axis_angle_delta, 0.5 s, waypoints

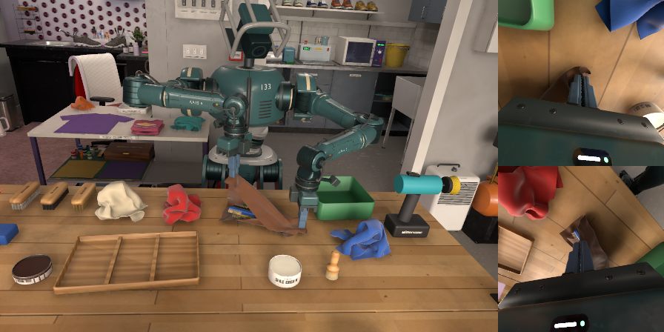R 419 -45 141, 0 0 -100, -78 62 0, 2. L 517 160 33, -1 0 -100, 100 0 -1, 3. Base. Camera 1350 -55 604, -90 5 -43, 3 100 6

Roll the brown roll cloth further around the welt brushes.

right position: 2.9 -1.3 -1.2; rotation: -0.02 -0.03 1.00 7.4; gripper: 0.0
left position: 0.0 0.0 0.0; gripper: 0.0
base: 0.0 0.0 0.0
